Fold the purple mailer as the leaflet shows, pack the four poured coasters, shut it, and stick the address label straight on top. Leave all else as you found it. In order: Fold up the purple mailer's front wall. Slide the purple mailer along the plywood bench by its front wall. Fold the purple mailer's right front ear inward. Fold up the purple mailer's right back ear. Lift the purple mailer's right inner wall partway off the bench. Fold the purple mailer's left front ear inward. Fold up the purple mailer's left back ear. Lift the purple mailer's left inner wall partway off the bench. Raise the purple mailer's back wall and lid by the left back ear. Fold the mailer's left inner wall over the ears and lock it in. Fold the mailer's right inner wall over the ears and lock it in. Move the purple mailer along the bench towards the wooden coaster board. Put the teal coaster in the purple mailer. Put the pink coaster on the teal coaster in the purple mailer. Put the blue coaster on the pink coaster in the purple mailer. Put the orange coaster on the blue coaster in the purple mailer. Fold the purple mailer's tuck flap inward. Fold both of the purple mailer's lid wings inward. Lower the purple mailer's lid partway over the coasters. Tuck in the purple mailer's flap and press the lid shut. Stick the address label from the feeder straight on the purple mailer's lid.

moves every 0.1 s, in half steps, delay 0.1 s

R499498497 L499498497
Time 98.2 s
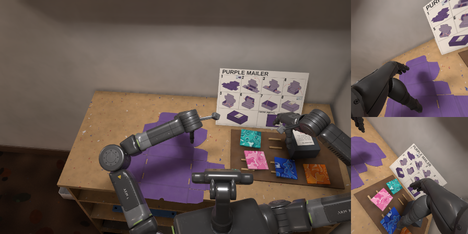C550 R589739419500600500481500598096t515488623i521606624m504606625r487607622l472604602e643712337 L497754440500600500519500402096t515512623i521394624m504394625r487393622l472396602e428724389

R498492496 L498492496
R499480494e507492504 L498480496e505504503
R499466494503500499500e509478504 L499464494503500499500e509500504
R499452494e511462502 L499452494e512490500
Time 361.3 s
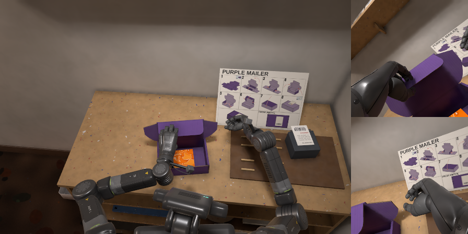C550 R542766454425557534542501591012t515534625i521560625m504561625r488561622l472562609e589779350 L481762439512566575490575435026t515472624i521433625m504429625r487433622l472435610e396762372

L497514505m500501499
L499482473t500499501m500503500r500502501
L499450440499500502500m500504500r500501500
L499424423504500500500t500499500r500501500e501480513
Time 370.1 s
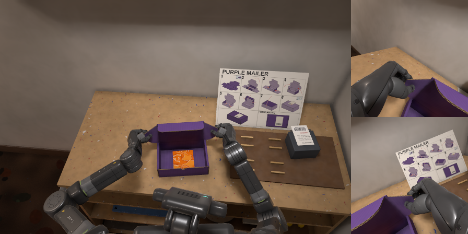C550 R525766447440557557568498574000t515540624i521552625m504556625r487561621l472552609e572789350 L452766445557557559571502430000t515462624i521449625m504446625r488443622l472449609e376757360

R469498475500522500500 L533498478500476500500
R466498478500518500500t502510496i499492497r500500501 L536498481498482499500i499507497r500501500
R469498485500512500500 L530498486498488499500
L522500492
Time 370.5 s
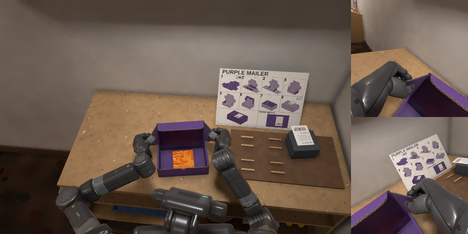C550 R521766442450557566579498561000t515541624i521554625m505555625r487559621l472552609e563793350 L456766441546556568582501443000t515461623i520447625m504448625r488446620l472450609e385760366

Rm500497499r500498500 L511500498t500490497i500509497m500502500
hold
hold
R492496495t501508497i500493497m500498499 L510498495t499492497i500507497m500501499
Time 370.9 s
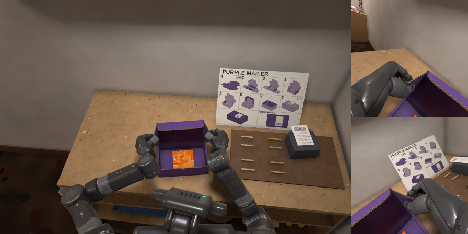C550 R519766442452556567581499558000t516540624i521554625m504553624r487558621l472552609e561793351 L458766440544556570584501446000t516461624i521447625m504448625r488446621l472450609e387761367

R487494491t500503499i500498499m500499500 L514496493t500497499i500502499
R476494489t500499500i500501500m500501500r500501500l500501500 L525496490t500501500i500499500m500499500r500499500l500499500
R467494486t500499500i500501500m500502500r500502500l500502500 L536496488t500501500i500499500m500499500r500498500l500498500
R461496487t500498500i500501500m500502500r500503500l500503500e489496510 L541496488t500502500i500500499m500498500r500497500l500497500
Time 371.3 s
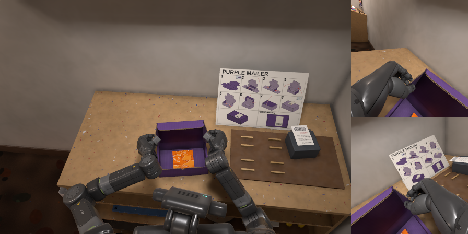C550 R517766440452557567581499559002t516539624i521557626m504554625r487558621l472552609e560793351 L460766439544556570584501446002t516463624i521443626m504447625r488445621l472450609e389761368

R460498491t500498500i500500499m500503500r500504500l500503500e492494512 L542498494t500502500i499501499m500498500r500497500l500497500
R464498496t500495500i500502499m500506500r500506500l500506500e488494511 L540498497t499505499i499498498m500493499r500494500l500494500
R464498496t499488499i500506498m500511500r500510500l500516500e480498509 L538498496t498511499i500494498m500485500r500490500l500485500
R473498494t498482499i500511498m500516501r500514500l500516500 L529500495t498517499i501490497m500484500r500489500l500481500
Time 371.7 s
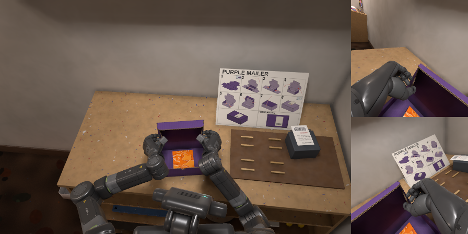C550 R511765439453556568581498558015t516533624i521566626m504560624r487564621l472558609e557792353 L467766438544556570584501446017t516469624i520433627m504441625r488440621l472444609e395763371

R488498492502496501500t499479499i500516498m500517501r500516500l499517500 L512498493t499520499i501485497m500483500r500485501l499483501
R531496482504496500500t500482500i501519497m500518500r500517500l500519500 L473494480506504502500t500517500i501481497m500484500r500486501l500480500e460494481
R572492473509494501500t500490501i501516498m500512500r500511500l501513500 L431490467511506502500t500509500i501484498m500488500r500486500l501488500e418488454
R597482472510492499500i501508500r500504500 L406480465511508502500t500503501i500490500r500490500e391476432
